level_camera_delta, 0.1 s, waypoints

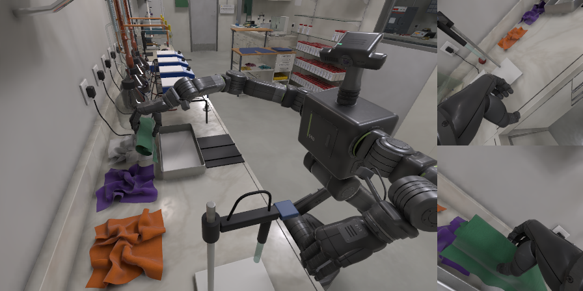R -273 401 657, -40 90 -16, -84 -43 -32, 46, tips 17 2 124, 21 64 126, 4 62 126, -12 60 122, -28 58 109. L 238 464 236, -1 100 0, 99 1 10, 44, tips 15 -17 124, 21 -77 126, 4 -77 126, -12 -77 122, -28 -80 109. Base. Camera 547, 1 57 82, 100 -2 0

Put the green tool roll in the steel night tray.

R485503510501500498486t499527498i500487496m500493497r500497499 L500500500500499500499t500500500i500500500m500500500r500501500l500500500 B500500500
